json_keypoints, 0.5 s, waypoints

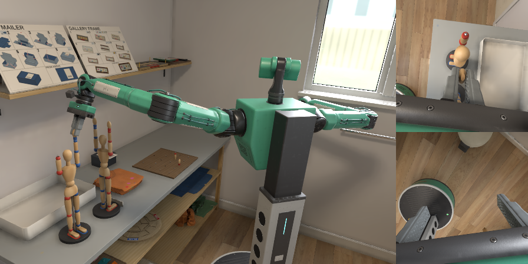R 419 -457 279, 0 0 -100, 0 -100 0, 110. L 84 898 476, -29 31 -90, 74 68 0, 11. Base. Camera -1159 783 927, 89 -30 -34, -30 -95 6
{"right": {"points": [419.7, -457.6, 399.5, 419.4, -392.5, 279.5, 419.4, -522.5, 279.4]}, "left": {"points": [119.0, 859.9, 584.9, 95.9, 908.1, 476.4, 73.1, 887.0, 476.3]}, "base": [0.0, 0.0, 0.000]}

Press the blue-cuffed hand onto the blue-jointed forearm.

{"right": {"points": [419.6, -457.7, 399.3, 419.2, -392.6, 279.3, 419.3, -522.6, 279.2]}, "left": {"points": [119.4, 860.3, 583.5, 92.1, 904.4, 474.9, 77.4, 890.8, 474.9]}}
